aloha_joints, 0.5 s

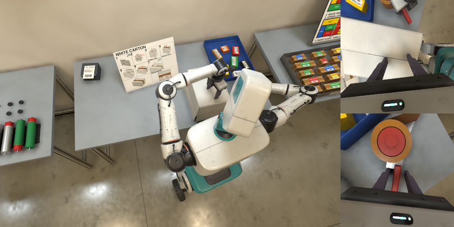R joints 69 84 -93 127 -119 75 105, 339 -403 19, 12 -17 -98, -83 -56 0, 53. L joints 113 -10 -94 79 -67 82 5, 363 -150 235, 2 -8 -100, -99 -14 -1, 70. Torso joints 401. Base. Camera -105 342 1264, 38 -18 -91, -39 -92 1
[1.971, -0.171, -1.641, 1.384, -1.170, 1.433, 0.096, 0.55, 1.212, 1.472, -1.628, 2.218, -2.068, 1.315, 1.825, 0.41, 0.401, 0.000, 0.000, 0.000]

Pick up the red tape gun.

[1.960, -0.170, -1.651, 1.390, -1.179, 1.419, 0.094, 0.55, 1.210, 1.469, -1.627, 2.210, -2.069, 1.311, 1.821, 0.00, 0.400, 0.000, 0.000, 0.000]
